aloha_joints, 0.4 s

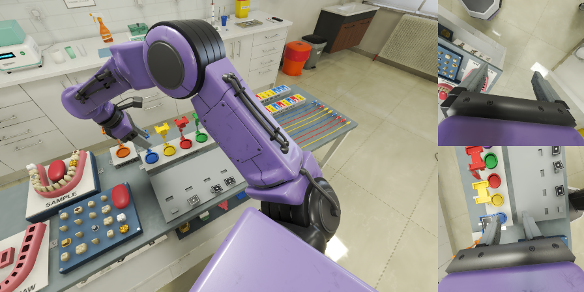R joints 135 1 14 78 -8 -88 -18, 560 -251 198, -12 -40 -91, -93 37 -3, 46. L joints 161 -17 -50 107 52 -89 -29, 380 448 343, 0 0 -100, 0 100 0, 94. Torso joints 826. Base. Head -53 48. Camera 98 -62 650, 40 -53 -75, -80 -61 0
[2.814, -0.289, -0.877, 1.869, 0.906, -1.550, -0.502, 1.00, 2.359, 0.019, 0.244, 1.361, -0.137, -1.534, -0.313, 0.49, 0.826, 0.000, 0.000, 0.000, -0.920, 0.845]

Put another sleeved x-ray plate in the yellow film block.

[2.814, -0.289, -0.877, 1.870, 0.906, -1.549, -0.502, 1.00, 2.503, 0.014, 0.244, 1.823, -0.286, -1.206, -0.266, 0.49, 0.826, 0.000, 0.000, 0.000, -0.919, 0.845]
